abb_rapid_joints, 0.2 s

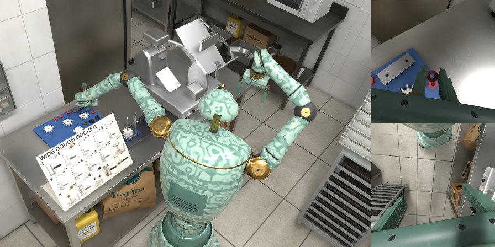R joints 158 22 -92 87 -91 141 -161, 338 -86 458, 0 0 -100, 0 100 0, 110. L joints 135 52 105 83 -54 -81 81, 254 777 72, 61 26 -75, 38 -93 -1, 21. Torso joints 267. Base. Camera -979 -215 1498, 67 22 -71, 40 -91 11
T_ROB_R: MoveAbsJ [157.7,22.5,-91.8,87.4,-90.9,141.4,-160.8], vmax, fine, tool0;
T_ROB_R: g_MoveTo 110.0;
T_ROB_L: MoveAbsJ [135.4,52.2,104.8,82.7,-54.1,-80.9,81.2], vmax, fine, tool0;
T_ROB_L: g_MoveTo 21.2;
Set_torso [267.4];
Set_base [0.0,0.0,0.0];

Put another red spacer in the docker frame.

T_ROB_R: MoveAbsJ [157.7,22.6,-91.8,87.5,-90.9,141.4,-160.8], vmax, fine, tool0;
T_ROB_L: MoveAbsJ [138.4,53.6,101.6,80.2,-57.5,-89.3,80.2], vmax, fine, tool0;
T_ROB_L: g_MoveTo 17.2;
Set_base [0.0,0.1,0.0];
